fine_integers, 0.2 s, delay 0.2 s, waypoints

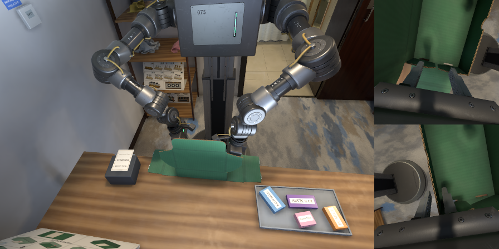R 459 -111 49, -1 34 -94, 100 1 0, 25. L 531 75 77, 0 -21 -98, -100 0 0, 58. Base. Camera 1038 55 817, -67 -18 -72, -16 98 -10
45928,-11108,4937,-20250,-20375,-3506,2454,53144,7549,7671,21120,-21090,2289,5772,0,0,0

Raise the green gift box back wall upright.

46170,-12567,9374,-20786,-19909,-3654,4154,53148,7619,7181,21126,-21120,2189,5792,-67,1,2
